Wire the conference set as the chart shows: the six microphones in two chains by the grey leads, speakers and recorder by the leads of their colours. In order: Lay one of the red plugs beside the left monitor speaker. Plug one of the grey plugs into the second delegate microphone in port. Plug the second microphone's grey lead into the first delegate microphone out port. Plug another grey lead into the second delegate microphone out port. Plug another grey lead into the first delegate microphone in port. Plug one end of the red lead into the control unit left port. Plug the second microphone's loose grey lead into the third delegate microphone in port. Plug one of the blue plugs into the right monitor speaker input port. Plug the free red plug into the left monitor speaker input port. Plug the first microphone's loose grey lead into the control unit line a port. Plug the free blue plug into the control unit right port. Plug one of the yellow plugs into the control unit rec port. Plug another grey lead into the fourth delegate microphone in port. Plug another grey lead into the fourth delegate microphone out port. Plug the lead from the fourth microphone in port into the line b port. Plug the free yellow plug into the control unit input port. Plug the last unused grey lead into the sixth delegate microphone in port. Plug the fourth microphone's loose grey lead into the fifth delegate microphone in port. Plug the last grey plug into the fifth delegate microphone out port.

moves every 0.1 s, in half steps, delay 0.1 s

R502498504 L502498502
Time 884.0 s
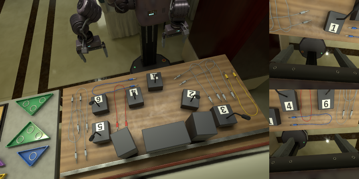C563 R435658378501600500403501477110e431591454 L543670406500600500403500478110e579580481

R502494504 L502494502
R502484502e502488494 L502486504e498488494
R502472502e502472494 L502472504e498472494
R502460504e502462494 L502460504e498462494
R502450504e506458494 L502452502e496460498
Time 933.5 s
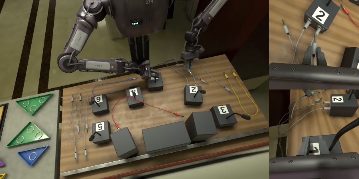C563 R523723389580559506507500400022e403646364 L569721397498585447408478467012e625614459

L405528548496516507500
L403526548496516507500e493596456
L403526548496514509500
L403522546496516509500
L401520548498516510500
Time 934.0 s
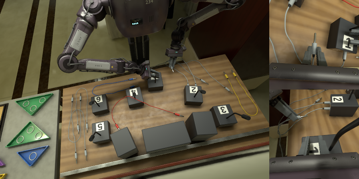C563 R523723389580559506507500400022e403645364 L542729410483582446407469482012e622640449

L399522545498516510500
R498502502 L402526540498516508500e456582497
R498516502 L427534516501512506500
R500530502 L454538493501506504500
R502528500 L480524488
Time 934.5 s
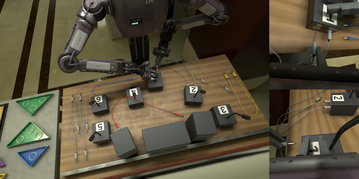C563 R523727389581559506508500400022e404647364 L521737416471580448408463493012e612659446

R502520500 L495508497
R502522502
R500528502
R494530501
hold
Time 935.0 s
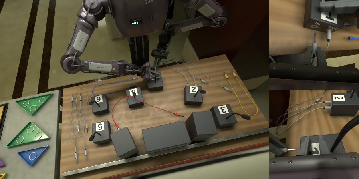C563 R525728389583556506508499400022e406649365 L520739416471580448408462493012e611660446

hold
hold
L502498500
L504498501
hold
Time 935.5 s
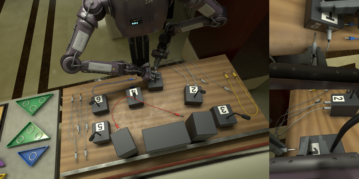C563 R525728389583555506508499400022e406649365 L520739415471580448408462493012e612659446

hold
hold
L500498488
L503500476
L504500472
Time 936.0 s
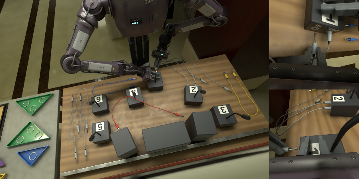C563 R525728389583555506507499400022e405649365 L521739413471580448408462493012e612659445

L503500474
L504498472
L502498468
R489530506 L503498464
R490530508 L502498460
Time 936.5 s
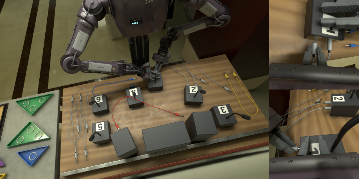C563 R525728389583556506508499400022e405649365 L522739406471581449408463493013e614657442

R490532508 L503498454
R489532504 L504496450
L504496458
hold
L503496466492496500500
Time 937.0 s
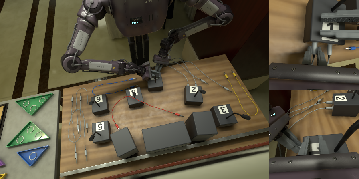C563 R525728391583555506508499400022e405650365 L522739404471582451407463493013e615655441

hold
hold
R494514499 L502496482492496500510
R496498501 L499496496
R500476500e500484490 L498496500e494508499
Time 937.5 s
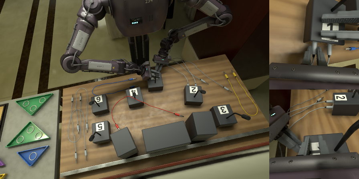C563 R524728391581558506507500400022e405650365 L522739403471581449407463493013e614656442

R498460502500502502506e493478493 L499494504
R474474499499510504500 L502484513
R445494487498520508500 L511478529
R424502462498530512500 L535474527498496498500
R414502440497538516500e440466535 L560474518501490496500
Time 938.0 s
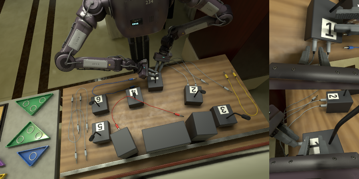C563 R514723386577563494493499400028e396644369 L526734407473580447407463492023e616653445

R412502428499540516500 L576484499502484492500
R416502422501542516500 L583496482500478488500
R418500420503542517500 L586502476503474486500
R418500422503540517500 L586502478502474488500
R418498422503540515500 L586502476502476488500
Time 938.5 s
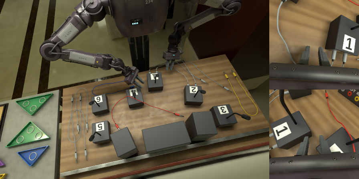C563 R491723365559574468456496410028e382634379 L548732403491583445408472473023e622640450

R416500422505542515500e478466518 L588502479505476487500
R418502420507542516500 L586502478505474487500
R422506419507542514500 L586502478504474489500
R427510416509540514500 L584502478506476489500
R432514413509540514500 L584502478506476489500
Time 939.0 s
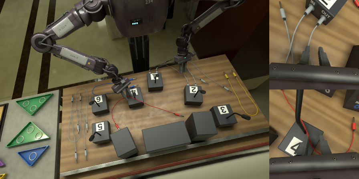C563 R469724342532583456426493433028e378627382 L572733397513586450415484450023e625630452

R438518412510542512500 L584502478508476489500
R442522411512542511500e531502455 L584500478508476489500
R447526410512540511500e541504447 L584500480508476489500
R452526413513538509500 L581500481508476491500
R461522427511534506500 L566500487507480493500
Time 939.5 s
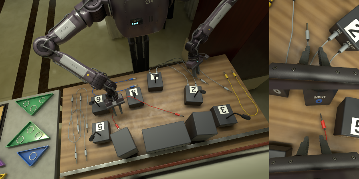C563 R454731317507590458407491465028e387628371 L595733390532587461427496431023e626622453

R470516447509526506500 L546500493505486495500
R483510474505514503500 L523500498503492496500
R493502495
hold
hold
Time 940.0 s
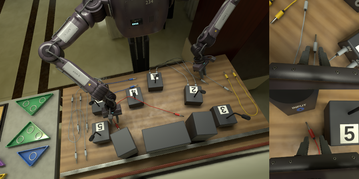C563 R450733310500592462403490476028e391630367 L602733389537586466432500426023e626622453

hold
R500500500
R502500498 L498500502
hold
L497500504
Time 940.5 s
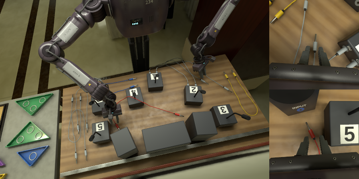C563 R450733309500592461403490476028e392630367 L602734389537587466432500426023e626622453

hold
hold
hold
R501514496 L501514496
R502530492500500502500 L502528490
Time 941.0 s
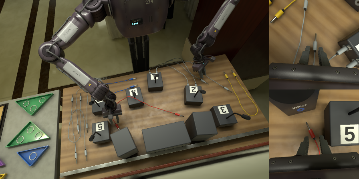C563 R450734309500592461403490476028e392631367 L602735389537587466432500426023e626623452

R504542493 L504540489500498500500
R504544491500500502488 L506546489500498500494
R501534494500500502500 L505536493e497524475
R500522498 L502522498
hold
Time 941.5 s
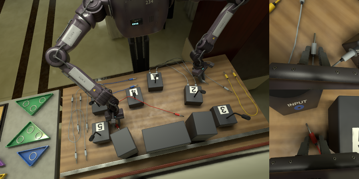C563 R451744306498592461404488476017e397636364 L603745385537587466433500426023e625629446

hold
hold
R500500502500500500492 L498502502500500500483
R500500502500500500492
R500500500500500500493
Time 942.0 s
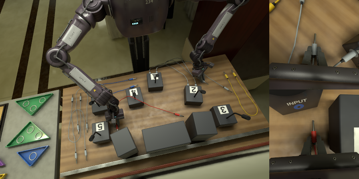C563 R451744307498592461404488476013e397636364 L603745386538586466433500426012e625630446

R500500500500500500494
R500500500500500500494
hold
hold
hold
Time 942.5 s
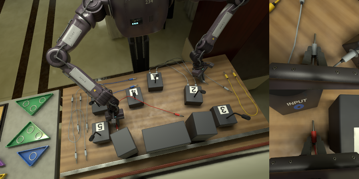C563 R451744307498592461404488476013e397636364 L603745386538586466433500426012e625630446

hold
hold
R511476504504502501500e509486487 L500490500
R527450507508504502500 L503478496
R541424508510506502500 L506464489500508500500
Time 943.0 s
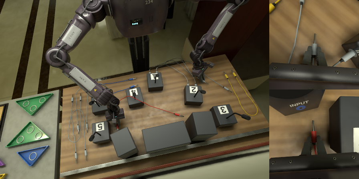C563 R454739307497593464403488477013e398633362 L603743385537586466433500426012e625629447

R551410512512508502500 L509456487500518500500
R556404515512508502500 L512458480500522500500
R560408516509508504500e552474463 L516466471500524500500
R564412515507506504500e556466462 L517480465500524500500
R572420516506504501500e563452462 L520490459500522500500
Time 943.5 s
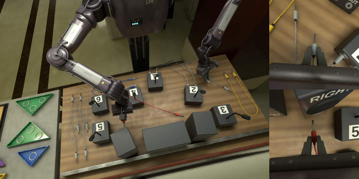C563 R470715311493596472402488482013e408626354 L607733378530587460419500441012e626621452

R584440521504502503500e575456462 L521496457500524500500
R594464521e588478467 L521498457500524500500
R596502519500500502500e599504475 L523498458498524500500
R595534515497500504500e605520482 L522498460498524500500
R589554512e606532492 L521496457500524500500
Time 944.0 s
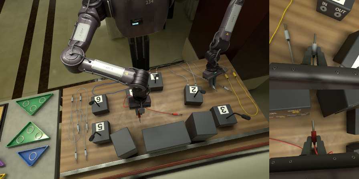C563 R495710315490596474403485483013e433622347 L614733366520586454408500461012e626622450

R584564509496498501500e595540503 L521496457500522500500
R580568508494498501500e594538511 L521500457500522500500
R580568506492496500500 L516504458500524500500
R582568506490496498500 L516510460500522500500
R578566505486496497500 L513516464498520500500
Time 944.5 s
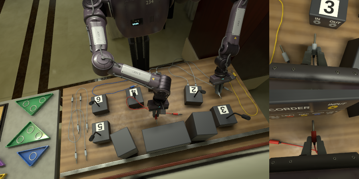C563 R519729317489594468403483482013e459633350 L619735354509587451402500482012e626625445

R567556503486496497500 L507520473498512500500
R551542502488496498500 L502520482
R526522501
L498502500500500498500
L497498504
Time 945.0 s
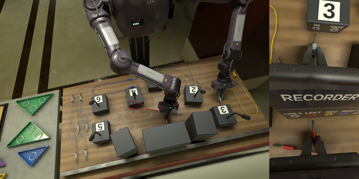C563 R531739317491591461403482481013e471640357 L621739349506586450401500487012e625629441

hold
hold
hold
hold
R497498504 L500496502
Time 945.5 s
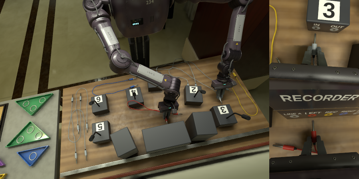C563 R531739317491592461403483481013e471640357 L621739349507587450401500487012e625629441

hold
hold
hold
R497496495
R499496485500498500500
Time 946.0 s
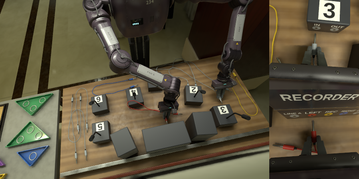C563 R531738317491592461403482481013e471640357 L621739349507587450401500487012e626629441

R502496482
R502498482
R500498490
R496498497
hold
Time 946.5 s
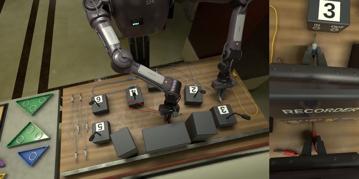C563 R531738313491592461404483480013e473640357 L621739349507586450401500487012e626629441

hold
hold
hold
hold
R494498501
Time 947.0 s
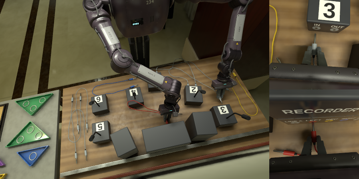C563 R531738313492592461404483480013e472640357 L621739349507586450401500487012e626629441

hold
hold
R496498501500502500500
hold
L498496500
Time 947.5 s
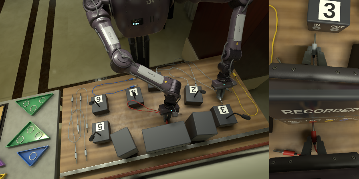C563 R531738313492592461404483480013e472640357 L621739349507586450401500487012e626629441

L498496489
L498496479
L498496477
L501498476
L502498472500500500500
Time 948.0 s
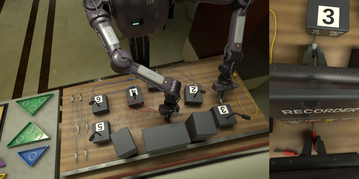C563 R531738313492592461404483480013e472640357 L621739344506587451401500487012e625631438

L503496466
L504496460500496500500
R496498501 L507496453498494500500
R496498497494500499500 L510496441496494499500
R500500490490498498500 L508494438496492499500e487516453
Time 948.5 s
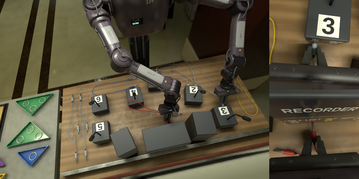C563 R531738313492591460404483480013e472640357 L623739335507587452401500485013e623635430

R500500478492500498500 L505494446496492499500e487512455
R502498472 L505494452496494499500
R505496464 L509492447494494499500
R506498460 L508494451
R502496460 L505494466
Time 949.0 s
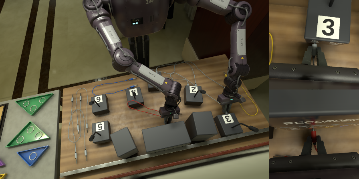C563 R532739307492591459404483480013e476640359 L624739324509588453402500481012e620638421

R501496464 L507492465
R502496468
R502496470492500498500
hold
hold
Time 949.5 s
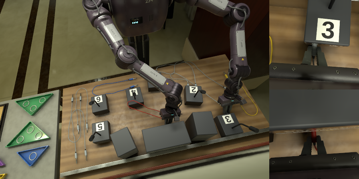C563 R533738306492591459404482480013e478641361 L624739323509588453402500482012e618639418

R497498485493500496510 L504494489
R494498499 L501494506
R494498501 L493492546
L485492577
R498494512 L488492559
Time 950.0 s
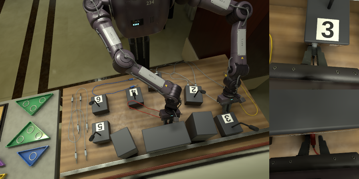C563 R532739304493590457403483481023e474640358 L623739328510587451402500480012e622636427

L497494514
L502494492
L502494492
hold
hold
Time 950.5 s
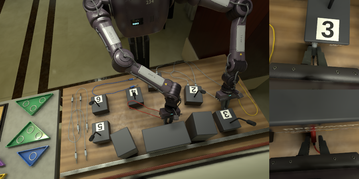C563 R532738306493590457403483480023e474640358 L623739331509587452402500481012e622636428

L498494500498500500510
L498494502
hold
hold
hold
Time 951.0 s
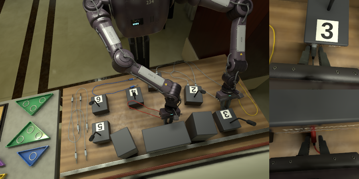C563 R532739306493590457403483480023e474640358 L623738330509587451402500481022e622636428

hold
L497500504
Le495520507
Le491534513
Le491532515
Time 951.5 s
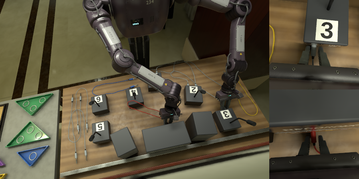C563 R532739306493590457403483480023e474640358 L623739331509587451402500481022e622639430

Le490532510
Le488534510
L498498502e486534509
Le486534509
Le484536509
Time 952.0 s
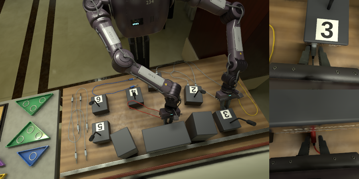C563 R532739306493590457403483480023e474640358 L623739331510587451402500481022e619647434

Le480538510
L498496502e478540510
Le476542507
Le472542507
Le470542506
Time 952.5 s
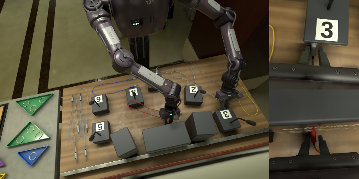C563 R532738306493590457403483480023e474640358 L623738331509587451402500481022e613657438

Le467544504
Le463544501
Le462544498
Le458544498
Le454542495
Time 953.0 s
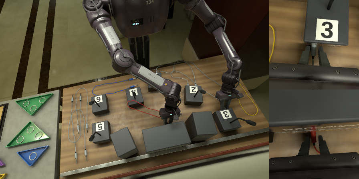C563 R532739306493590457403483480023e474640358 L623739331509587451402500481022e603669440

L498496500e453538491
Le451536488
Le450536486
Le448532484
Le449528482
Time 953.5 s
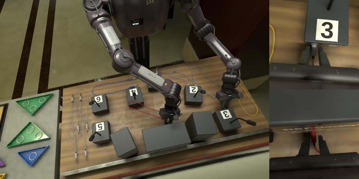C563 R532739306493590457403483480023e474640358 L623739331509587451402500481022e590679438

Le449526480
Le447524477
L500496500e448518475
Le450514476
R496492507500498500500 L497492505e455512481
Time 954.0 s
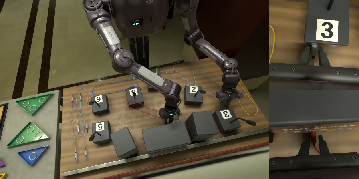C563 R532738306493590457403483480023e474640358 L623738331509587451402500481022e577684434

R496474520500492500500 L494476521e451514490
R491456533498486498500 L482454527
R480438539499474496500e422470460 L473432515
R471428541496462497500e404464460 L462420498
R462426537496454497500e399450466 L453414478
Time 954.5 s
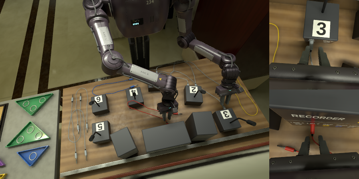C563 R529726314504589455409484462023e457633350 L618725334509587451402500481022e565687431

R458428538496448497500 L452414466
R457434542496446497500 L452416464
R458440547498444498500 L450416466
R460450555501444496500 L445420469
R463456564505444497500e405460514 L437424469498496500500
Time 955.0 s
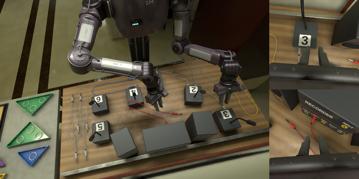C563 R518709326528588461439485422023e428619347 L604703324509587451402500481022e555685416

R467466573507446497500e419468519 L428436473498484500500
R470476580506446499500e431478519 L420450482500472500500
R470490588506448499500e441486521 L413468489500462500500
R469498594508452500500 L407482494500458500500
R465512593507456497500 L404500501500456502500
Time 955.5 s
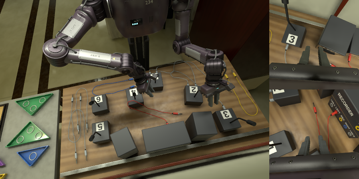C563 R509704348543589485483491402023e409613353 L582691319523587456411501454022e562685420

R460522590505458495500 L404516503500456502500
R453532584504464491500 L409534508500456502500
R448538577500468488500e433522548 L414550511500456502500
R443542570500472488500e432524556 L426564512500456500500
R441546562500474488500e432532566 L440574515500454500500
